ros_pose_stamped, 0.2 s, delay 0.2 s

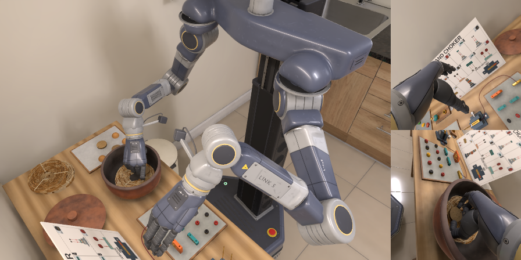R 407 -106 823, 0 1 -100, 50 86 0, 22, tips 17 21 106, 17 71 107, 6 45 63, -10 42 56, -22 42 51. L 492 251 1075, 0 0 -100, -100 0 0, 96, tips 15 12 123, 21 -106 124, 4 -106 125, -13 -107 122, -28 -104 102. Base. Camera 635 554 1713, -40 -58 -71, -81 58 -1
right_pose: {position: {x: 0.4066, y: -0.1064, z: 0.8228}, orientation: {x: -0.261, y: -0.965, z: -0.002, w: 0.002}}
right_gripper: {position: 0.0216}
right_thumb: {thumb_x: 0.0170, thumb_y: 0.0215, thumb_z: 0.1065}
right_index: {index_x: 0.0170, index_y: 0.0714, index_z: 0.1072}
right_middle: {middle_x: 0.0065, middle_y: 0.0447, middle_z: 0.0631}
right_ring: {ring_x: -0.0100, ring_y: 0.0424, ring_z: 0.0559}
right_little: {little_x: -0.0220, little_y: 0.0417, little_z: 0.0507}
left_pose: {position: {x: 0.4921, y: 0.2513, z: 1.0752}, orientation: {x: 0.707, y: -0.707, z: -0.001, w: 0.001}}
left_gripper: {position: 0.0960}
left_thumb: {thumb_x: 0.0151, thumb_y: 0.0120, thumb_z: 0.1231}
left_index: {index_x: 0.0211, index_y: -0.1057, index_z: 0.1242}
left_middle: {middle_x: 0.0040, middle_y: -0.1062, middle_z: 0.1253}
left_ring: {ring_x: -0.0125, ring_y: -0.1069, ring_z: 0.1215}
left_little: {little_x: -0.0281, little_y: -0.1044, little_z: 0.1022}
base: {forward: 0.0000, left: 0.0000, turn_left: 0.000}

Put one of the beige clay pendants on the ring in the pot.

right_pose: {position: {x: 0.4064, y: -0.1064, z: 0.8185}, orientation: {x: -0.262, y: -0.965, z: 0.001, w: -0.001}}
right_gripper: {position: 0.0065}
right_thumb: {thumb_x: 0.0173, thumb_y: 0.0270, thumb_z: 0.1051}
right_index: {index_x: 0.0178, index_y: 0.0657, index_z: 0.1057}
right_middle: {middle_x: 0.0065, middle_y: 0.0448, middle_z: 0.0630}
right_ring: {ring_x: -0.0101, ring_y: 0.0426, ring_z: 0.0558}
right_little: {little_x: -0.0217, little_y: 0.0417, little_z: 0.0506}
left_pose: {position: {x: 0.4920, y: 0.2514, z: 1.0751}, orientation: {x: 0.707, y: -0.707, z: 0.000, w: 0.001}}
